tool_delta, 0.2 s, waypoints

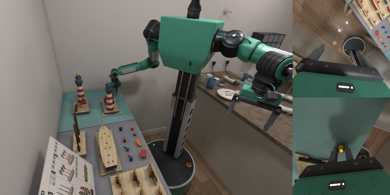R -255 757 1360, -1 100 0, 68 1 74, 23. L 393 332 453, 0 100 0, -82 0 57, 110. Base. Camera 782, 4 50 86, 100 -7 0

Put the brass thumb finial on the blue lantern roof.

R492497463500500485494 L500500500500500500500 B500500500
